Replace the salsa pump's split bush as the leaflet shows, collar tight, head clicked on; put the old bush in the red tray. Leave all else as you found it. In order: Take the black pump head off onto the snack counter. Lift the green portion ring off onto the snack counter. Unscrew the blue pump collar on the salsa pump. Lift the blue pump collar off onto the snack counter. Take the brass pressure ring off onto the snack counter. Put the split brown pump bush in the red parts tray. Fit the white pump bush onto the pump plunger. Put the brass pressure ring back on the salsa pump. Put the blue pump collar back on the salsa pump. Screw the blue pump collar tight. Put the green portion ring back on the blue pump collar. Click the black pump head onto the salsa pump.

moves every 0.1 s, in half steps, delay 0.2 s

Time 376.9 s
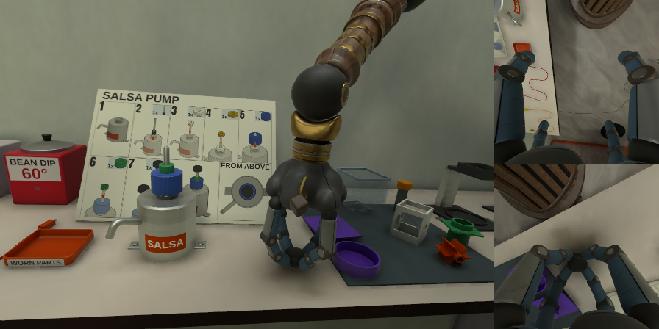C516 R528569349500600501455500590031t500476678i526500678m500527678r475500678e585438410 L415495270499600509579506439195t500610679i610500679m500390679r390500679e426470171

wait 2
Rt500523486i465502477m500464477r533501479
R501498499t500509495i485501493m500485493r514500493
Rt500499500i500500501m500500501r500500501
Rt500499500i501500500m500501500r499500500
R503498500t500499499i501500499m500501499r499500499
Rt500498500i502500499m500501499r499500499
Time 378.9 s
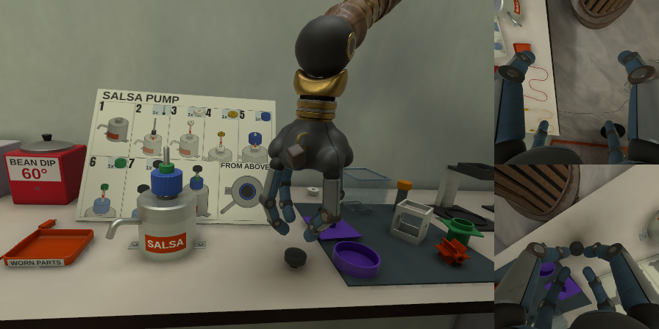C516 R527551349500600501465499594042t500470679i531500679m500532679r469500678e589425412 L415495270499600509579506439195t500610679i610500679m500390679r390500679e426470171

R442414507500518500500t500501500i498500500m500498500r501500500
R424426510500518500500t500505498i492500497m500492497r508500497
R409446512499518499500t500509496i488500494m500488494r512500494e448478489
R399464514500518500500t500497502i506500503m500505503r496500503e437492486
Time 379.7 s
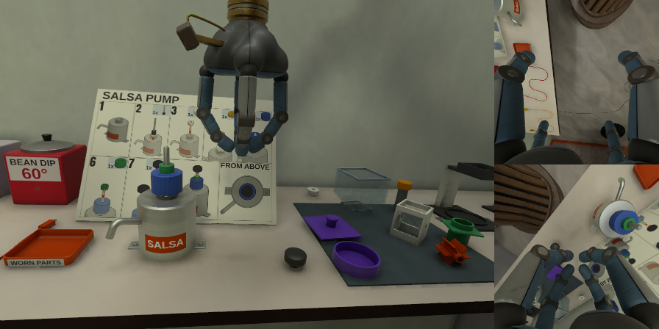C516 R497521354501600500493500600027t500476678i523500677m500523677r477500677e574408408 L415495270499600508579506439195t500610679i610500679m500390679r390500679e426470171

R413488513501516501500m500501500
R427498510501514501500
R451514507502510504500
R472528504502508504500
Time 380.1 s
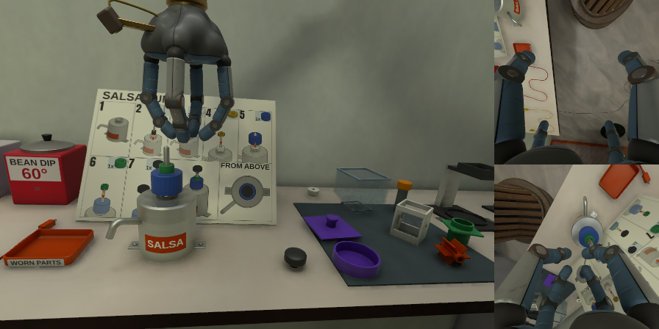C516 R475517357501600500506500600035t500473679i527500679m500527679r473500679e560409403 L415495270499600508579506439195t500610679i610500679m500390679r390500679e426470171

R492544500501508501500
R501554499501510501500e486534495
R504548498e490526496
R503532500e494516497
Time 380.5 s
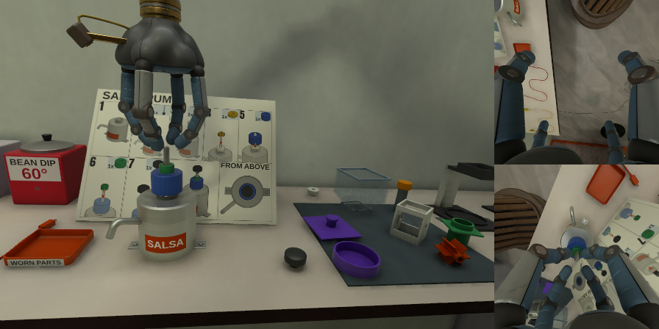C516 R467522358501600500513500599035t500473679i527500679m500528679r473500679e554415401 L415494270499600509579506439195t500610679i610500679m500390679r390500679e426470171

R503516500
hold
R503498500
hold
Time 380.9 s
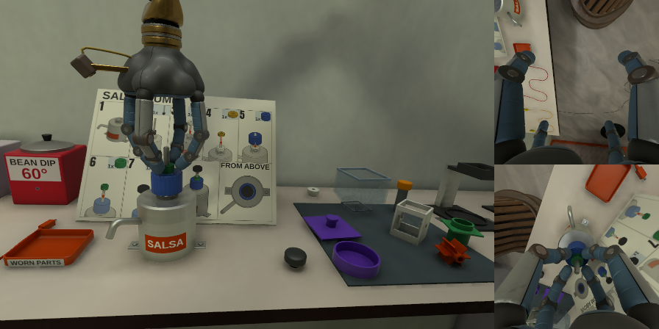C516 R467531358501600501516499599035t500473679i527500679m500528679r473500679e552419400 L415495270499600509579506439195t500610679i610500679m500390679r390500679e426470171

hold
hold
R503500500
R503504500
R504506498
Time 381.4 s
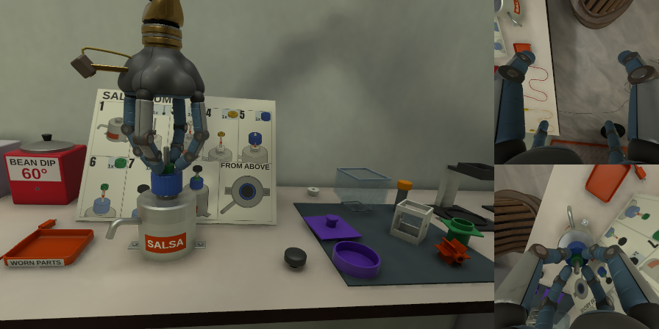C516 R467531358500600501516499599035t500473679i527500679m500528679r473500679e553419400 L415494270499600509579506439195t500610679i610500679m500390679r390500679e426470171

R503508497
R501508499
R503508500
R504498498i501500500m501500500
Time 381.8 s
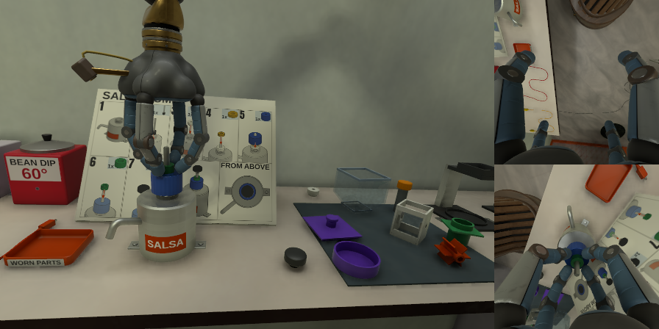C516 R467533358500600501516499599035t500473679i527500679m500528679r473500679e552420400 L415494270499600509579506439195t500610679i610500679m500390679r390500679e426470171

hold
Ri501500500
hold
hold
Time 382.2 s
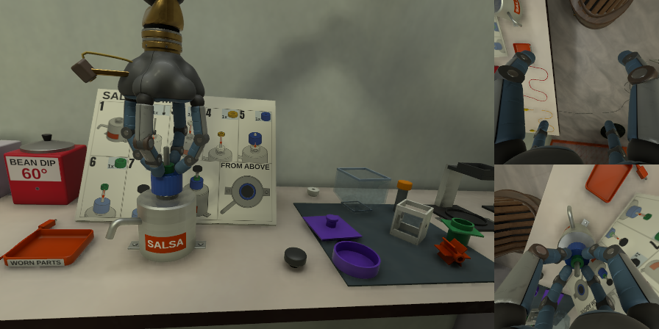C516 R467533358500600501516499599035t500473679i527500679m500528679r473500679e552421400 L415495270499600509579506439195t500610679i610500679m500390679r390500679e426470172

hold
R503498500500498500500t500505500i495500500m500495500r505500500
R503496500500496500500
Rt500505500i495500500m500495500r505500500
Rt500505500i502500500m500494500r505500500
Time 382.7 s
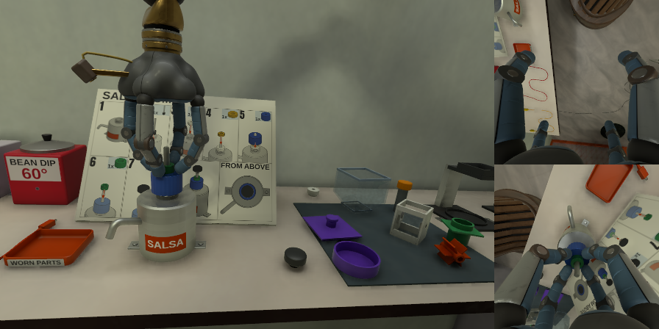C516 R467533358500600501515499599030t500475679i526500679m500526679r475500679e553421400 L415494270499600509579506439195t500610679i610500679m500390679r390500679e426470171

Rt500505500m500495500r505500500
Rt500503500m500499500r506500500
Rt500504497i492500497m500493496r506500496
Rt500508495i485500494m499486492r512500493
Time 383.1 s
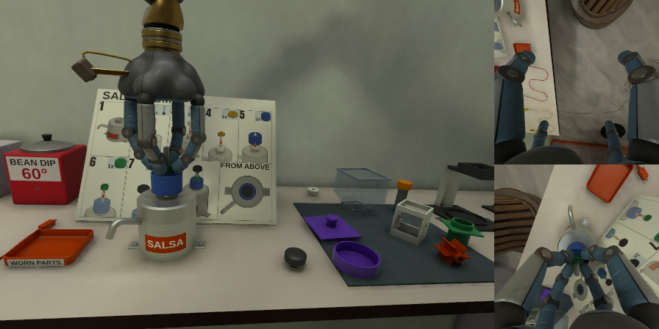C516 R467533358500600501514499599022t500480680i525500679m500522680r479500679e553421400 L415494270499600509579506439195t500610679i610500679m500390679r390500679e426470171

Rt500508495i485500494m499485492
Ri490500496m498487493
Rr511500494
hold
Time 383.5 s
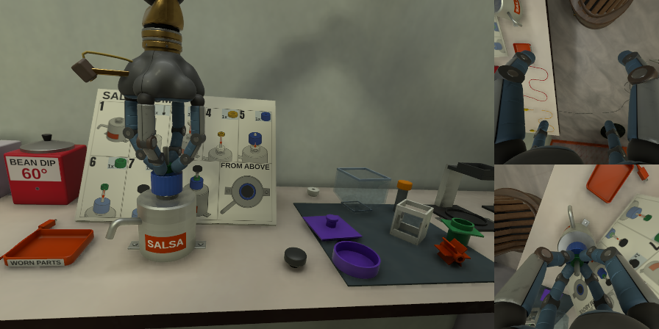C516 R467533358500600501514499599020t500480679i521500678m501521679r481500679e553421400 L415495270499600509579506439195t500610679i610500679m500390679r390500679e426470171

hold
R503482500500496500500
R503464500500490500500
R503446500499484501500
R503438500499482501500e507462501
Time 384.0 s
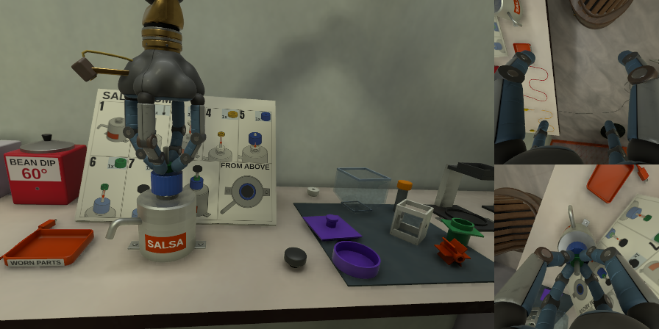C516 R467531358500600501513499599020t500480679i521500678m500520679r481500678e553420401 L415495270499600509579506439195t500610679i610500679m500390679r390500679e426470171

R503436500500482500500t500509496i490500495m498487493
R506442500500484500500t500508495i491500495
R520458502499484499500t500509495i490500495
R540474506499484499500t500510494i488500494m499485492r514500492
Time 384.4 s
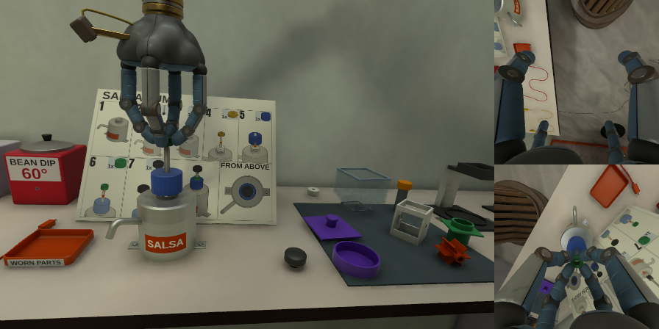C516 R467521358499600500502500600020t500480679i521500678m500520679r481500678e555412401 L415494270499600509579506439195t500610679i610500679m500390679r390500679e426470171

R566496508500480500500t500511494i487500493m499483491r516500491e548488519
R586512512500476500500i486500493m499482490e562492524
R594528515500472500500t500510495i488499494m498484491r514500492e571502526
R596540516500470500500t500511494i486499493m498482490r516500491e566514522
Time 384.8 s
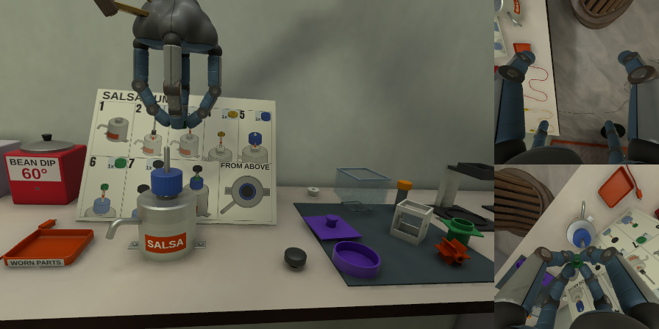C516 R475513360500600500487500599020t500481678i520500678m500520679r481500678e563408404 L415495270499600509579506439195t500610679i610500679m500390679r390500679e425470172

R588554512499470499500e561522519
R577568510499470499500r516501491e546532515
R561582510501470499500m499483491e530542511
R550590507501470499500e517548508
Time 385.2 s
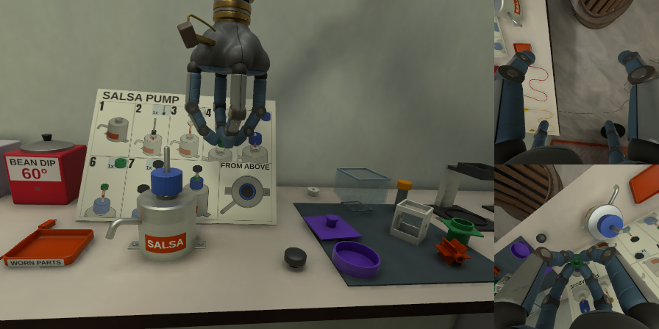C516 R495522363499600500465500594019t500480678i520500677m500520678r481500678e579410409 L415494270499600509579506439195t500610679i610500679m500390679r390500679e426470171

R539594505500470500500e507554504
R527596503500470500500e497556500 Le497498503
R517596502500472500500e489558498
R510590501500474500500e481558494
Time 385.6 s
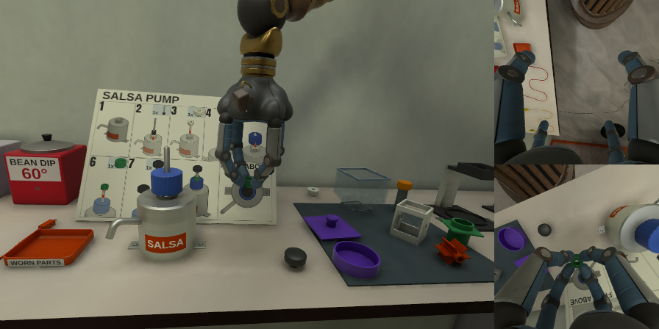C516 R506542364500600500444500583019t500481678i520500678m500520678r481500678e584420411 L415494270499600509579506439195t500610679i610500679m500390679r390500679e426470171

R506576500501482501500e483552492
R501560499501492501500e487542494
R501542499e491532495
R504530498e496526496
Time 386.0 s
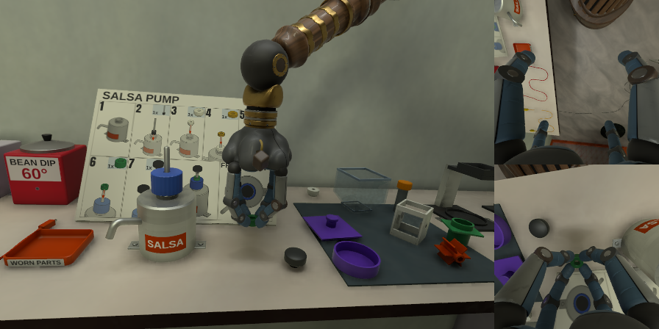C516 R508562365500600500430501571019t500481678i520500678m500520678r481500678e581432410 L415494270499600509579506439195t500610679i610500679m500390679r390500679e426470171

R503520500t499510495i488500493m499485492r513500493e497516497
R503516500t499506497i493500496m500491495r508500496e497514497
R501510499t500502499i497500499m500497499r503500499e499510499
R501504499t500499500i501500500m500501500r499500500e496504499
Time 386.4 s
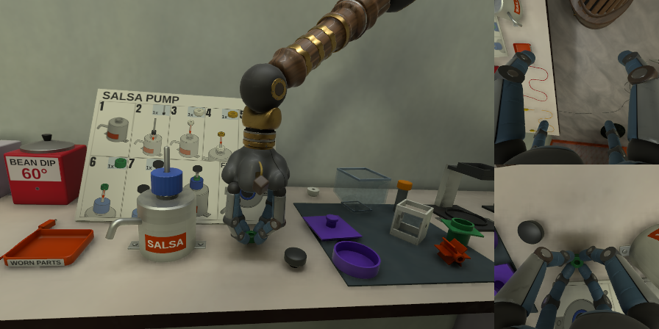C516 R508569365500600500429500570019t500481678i521499678m499520678r481501678e580438409 L415494270499600509579506439195t500610679i610500679m500390679r390500679e426470171

Rt500499500i501500500m500501500
Rt500498500i501500500m500501500r498500500
Ri502500500m500502500
Rt500494500i506500500m500506500r494500500
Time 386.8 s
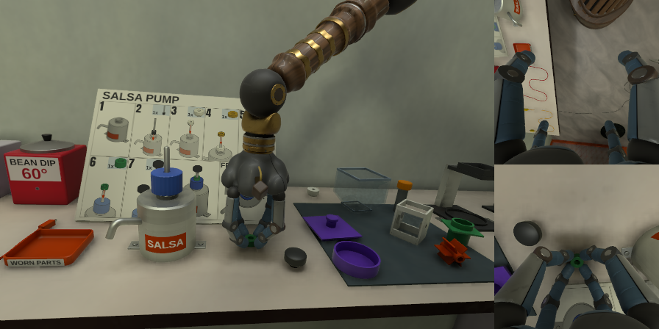C516 R508571365500600500429500571023t500479679i522499678m499522679r480500679e579439409 L415495270499600509579506439195t500610679i610500679m500390679r390500679e425470171

Rm501506500r494500500
Ri503500500
R503496500t500498500
R503480500500508500500
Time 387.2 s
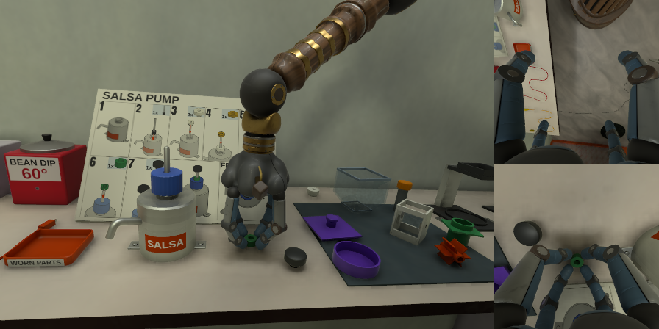C516 R508571365500600500429500571033t500474679i527499678m499526679r475501678e579439409 L415494270499600509579506439195t500610679i610500679m500390679r390500679e425470171

R503460500500518500500t500497500i503500501m500502500r497500500
R501440499500526500500t500492500i508500501m500508500r491500500e517470508
R501430499500532500500t500487500i514501501m500513500r486500500e517464508
R499424499500534500500t500489500m500512500r488500500e516464506
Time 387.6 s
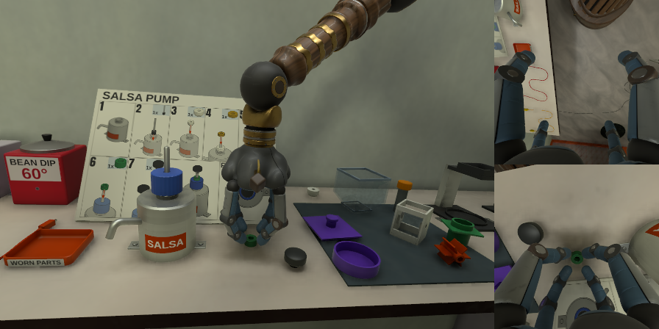C516 R508567365500600500434500575037t500471679i528499678m500529679r472500679e581437410 L415495270499600509579506439195t500610679i610500679m500390679r390500679e425470171

R497424497500534500500i508500500e516462506
R493424499500534500500e506460503
R486426498500534500500t500499500e503462503
R480428495499534499500e494470500
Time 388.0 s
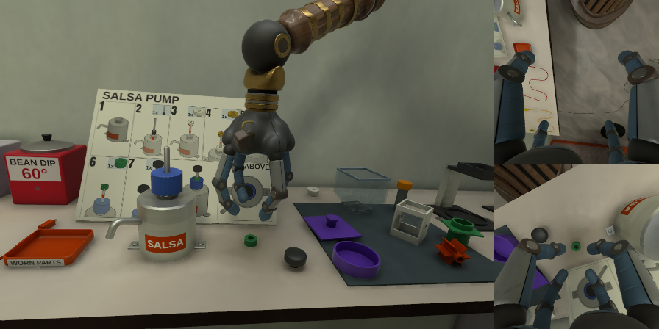C516 R507551364500600500455500589063t500458679i541500679m500541679r459500678e585429411 L415494270499600509579506439195t500610679i610500679m500390679r390500679e426470171

R474430493499534499500e489470498
R466434493500534500500e476472494
R457440491500534500500e473478494
R447446490500534500500e460484491
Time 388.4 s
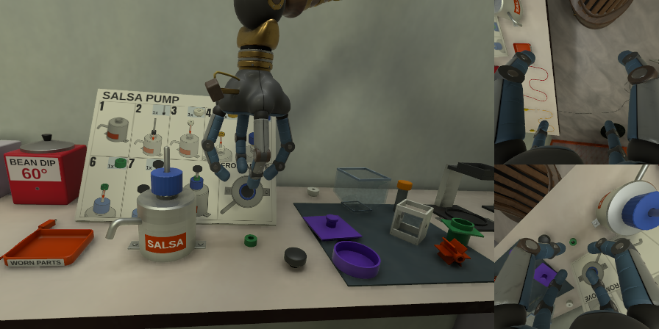C516 R503535364500600500480500598065t500457679i543500679m500542679r458500679e585421411 L415494270499600509579506439195t500610679i610500679m500390679r390500679e426470171

R441454490500534500500e456488490
R437464489500534500500e444492485
R434474486500534500500e442498483
R431476487501534501500
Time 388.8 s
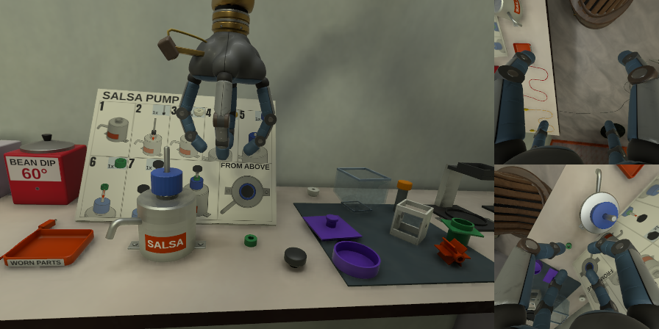C516 R493524362500600500503500600065t500457679i543500679m500542679r458500679e577416409 L415494270499600508579506439195t500610679i610500679m500390679r390500679e425470171

R431482487501532501500
R434492489500530500500
R444504490500528500500e451510480
R466524493500526503500
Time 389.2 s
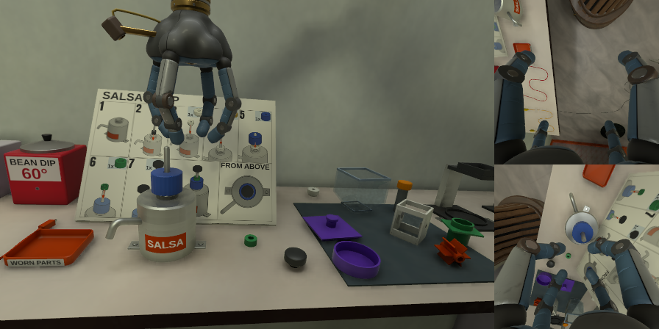C516 R477518360500600500529500596065t500457679i543500679m500542679r458501679e564416405 L415495270499600508579506439195t500610679i610500679m500390679r390500679e425471172

R487544496500526503500
R501562499501528501500
R504568501501530501500e487538494
R503558500500526503500
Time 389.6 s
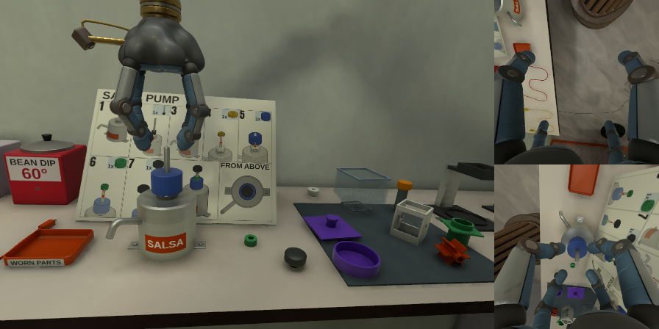C516 R466523358501600499551500586065t500457679i543500679m500542679r458500679e556421402 L415495270499600509579506439195t500610679i610500679m500390679r390500679e425470172

R503544500500518503500t500503500i497500500m500497500r502500500
R504534498500510500500t500505500i494500500m500495500r504500500
R504524498t500505500m500495500
R501510499501498501500t500505500i494500500m500494500r504499500
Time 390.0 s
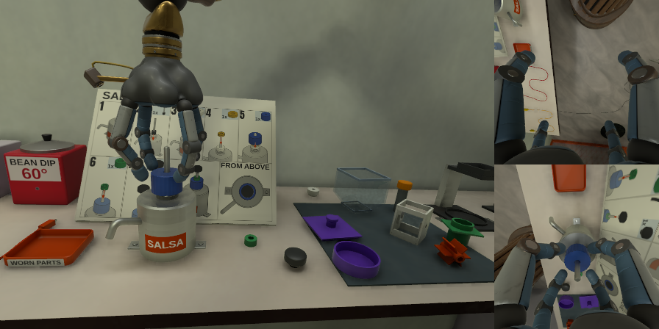C516 R466535358500600499565500576065t500457679i543500679m500542679r458500679e555429401 L415494270499600509579506439195t500610679i610500679m500390679r390500679e425471172

R501502499501496501500t500505500i494500500m500498500r504499500
Rt500505500i494500500m501500500r504500500
Rt500505500i499500499r504500500
Rt500501500i496500499m501497499r501500500
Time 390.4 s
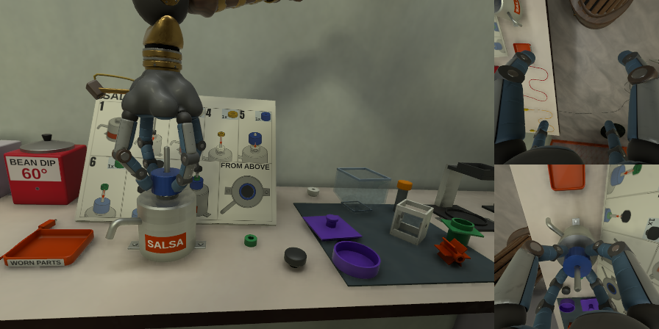C516 R467539358500600500567500574053t500465679i536500679m499538679r463500679e554431401 L415494270499600509579506439195t500610679i610500679m500390679r390500679e425471172

R504500498t500511494i480500490m501479491r517500492
R504500498499496501500t500522488i464500480m501463481r533500482
R504500498499482501500t500530482i454500470m501454472r543500473
R504498498500464500500m502456473r541501474e493496496
R504498498500438500500i456500472
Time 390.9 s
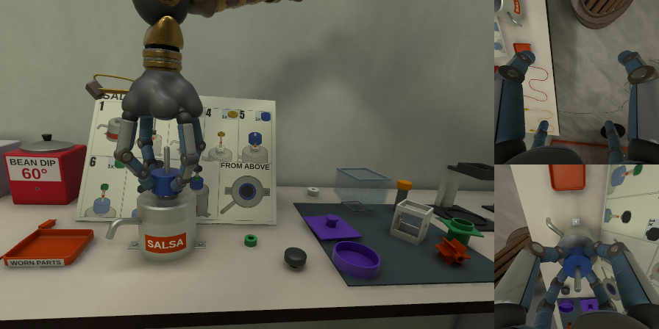C516 R467540358500600500566500575048t500468678i534500679m499536678r466500678e554431401 L415495270499600509579506439195t500610679i610500679m500390679r390500679e425471172

R504498498500416500500i457500472e494490497
R504496498500406500500
R504496498500404500500e494492497
R503496500499404501500e496488499
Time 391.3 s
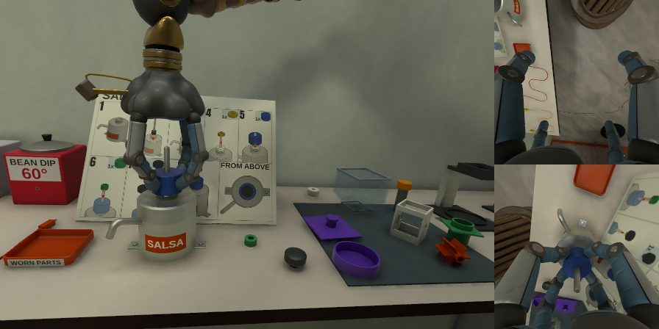C516 R467540358500600500528500596047t500469678i532500678m498536678r466499678e554429401 L415495270499600509579506439195t500610679i610500679m500390679r390500679e426470171

R503496500500406500500
R503496500500406500500e494494497
R503496500500406500500
R503496500500406500500e494494497
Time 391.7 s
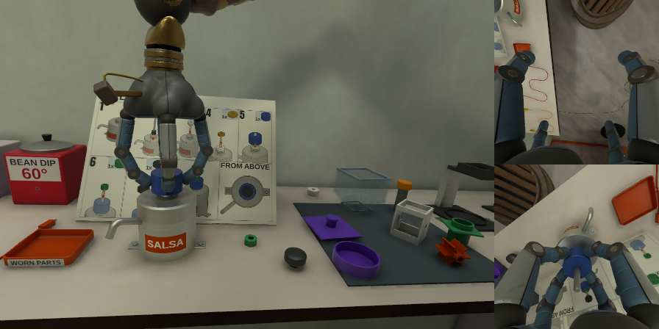C516 R467540358500600500465500594047t500469678i533499678m498536678r466499678e553427401 L415495270499600509579506439195t500610679i610500679m500390679r390500679e425471172

R501496501500406500500
R501496501500406500500e499496499
R501496501500406500500i457502472m504457473r541502474
R501498501500406500500e494492497
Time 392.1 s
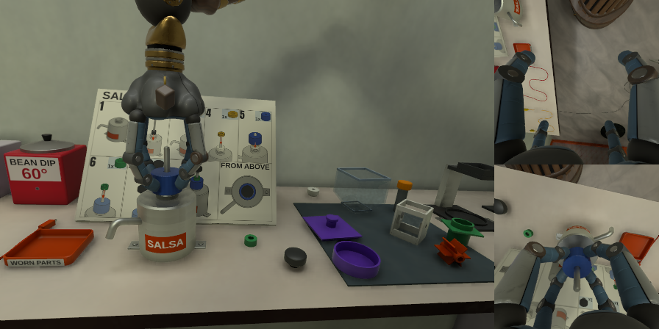C516 R467539358500600500408500539047t500469678i532499678m498536678r466499678e553426401 L415494270499600509579506439195t500610679i610500679m500390679r390500679e425471172

R500496500500406500500
R500496500500406500500e493496496
R500496500500406500500
R499496499500404500500e493496496
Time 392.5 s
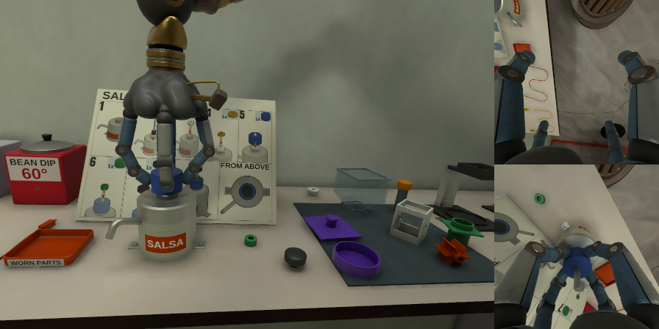C516 R468539359500600500405500469047t500469678i533499678m499536678r466499678e553425400 L415495270499600509579506439195t500610679i610500679m500390679r390500679e425471172

R499496499500406500500
R500496497500406500500e494494497
R500496497500406500500
R500496497500406500500e494498497
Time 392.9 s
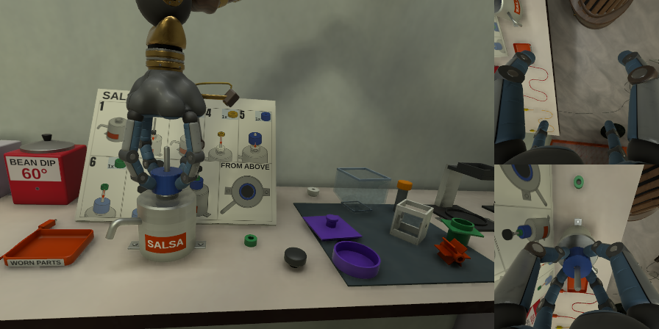C516 R467539359500600500442500419047t500469678i533499678m499536678r466500678e552424400 L415494270499600509579506439195t500610679i610500679m500390679r390500679e426470171

R500496497499406501500
R501496496500406503500i457504472e493498496
R501496496501406501500
R501496496500404500500e491496495
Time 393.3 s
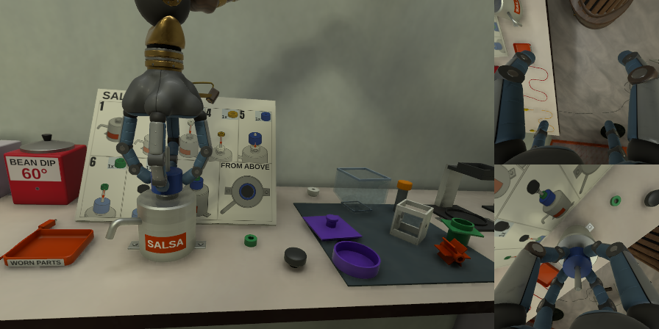C516 R467539359500600500510500400047t500469678i533499678m499536678r466500677e552423400 L415495270499600509579506439195t500610679i610500679m500390679r390500679e426470171

R501496496500404500500
R504496496500406500500e499498499
R504496496499406501500
R504496496499406501500e494498497
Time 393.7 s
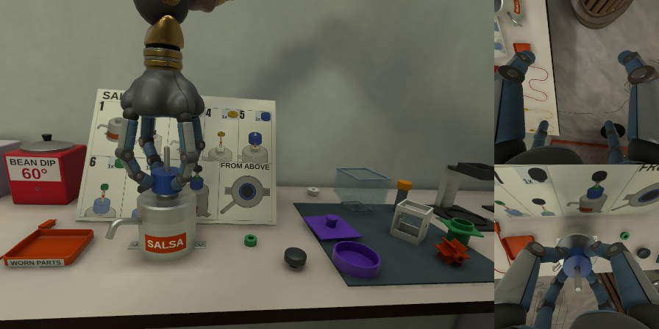C516 R467539359500600500573500432047t500469678i533499678m499536678r466500677e551422400 L415495270499600509579506439195t500610679i610500679m500390679r390500679e426470171

R504496496500416500500t500521489i468503483m502468483r530502484
R506498497500452500500t500506497i490501496m501490496r510501496
Rt500499500i501500500m500500501r499500500
R504498498t500499500m500501500r499500500
